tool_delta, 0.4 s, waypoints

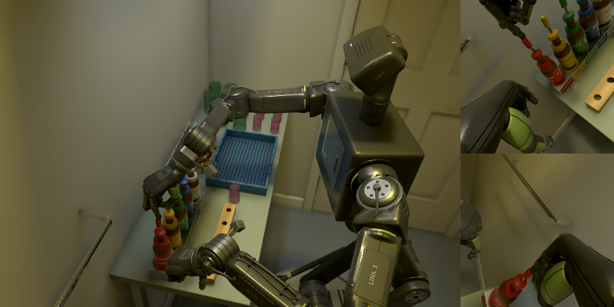R -172 777 676, -13 97 -19, -83 -21 -51, 0, tips 21 44 81, 17 47 124, 6 44 75, -10 40 66, -23 39 59. L -86 857 543, 1 100 0, 84 -1 -54, 41, tips 15 -8 125, 15 -85 125, 6 -43 75, -10 -41 66, -21 -39 59. Base. Camera 1021, 1 64 77, 100 -2 0

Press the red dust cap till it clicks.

R497494523500500500500t501501500i499502501m500500500r500500500l500500500 L500500500500500500499t500500500i499500500m500500500r500500500l500500499 B499499500
